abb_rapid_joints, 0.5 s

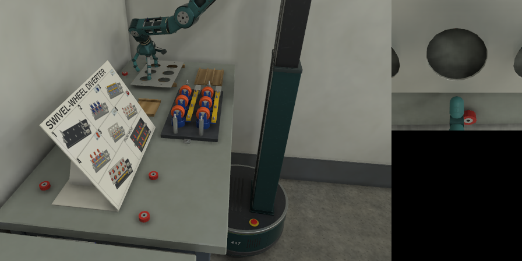R joints 10 38 44 -36 -88 -66, 562 -150 28, 14 0 -99, 46 88 7, 121, tips 0 -84 152, 73 42 153, -32 19 152. Torso joints 811. Base. Camera 28 1274 632, 15 -82 -55, -98 -19 1
MoveAbsJ [10.4,37.7,43.5,-36.1,-87.6,-66.3], vmax, fine, tool0;
g_MoveTo 120.7;
Set_thumb [0.0,-84.3,152.4];
Set_index [72.9,42.1,152.7];
Set_middle [-32.4,18.7,151.9];
Set_torso [810.5];
Set_base [0.0,0.0,0.0];

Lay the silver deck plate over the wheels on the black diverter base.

MoveAbsJ [10.4,37.6,43.6,-36.1,-87.7,-66.3], vmax, fine, tool0;
g_MoveTo 90.5;
Set_thumb [0.0,-73.1,152.5];
Set_index [65.3,38.0,152.8];
Set_middle [-23.5,13.5,152.0];
